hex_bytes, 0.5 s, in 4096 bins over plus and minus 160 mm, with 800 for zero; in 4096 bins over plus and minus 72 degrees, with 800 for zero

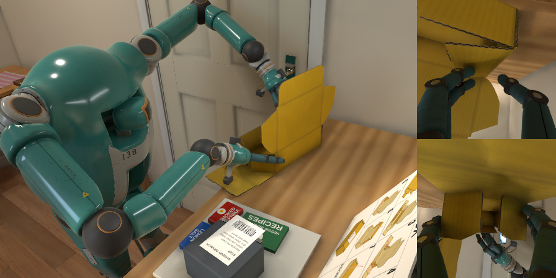R 87 584 874, 60 49 63, -77 13 63, 126, tips 0 -80 142, 12 67 147, -12 77 144. L 232 520 1022, 51 69 -52, 61 14 78, 37, tips 0 27 146, 12 -26 147, -12 -26 147. Base. Camera 1503, -5 51 86, 100 9 0

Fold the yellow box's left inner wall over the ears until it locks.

8008008008008008000008007F47F58008008008008237F47FD7E880F7F57EC806AFB8008008008007FD804800800800800800800
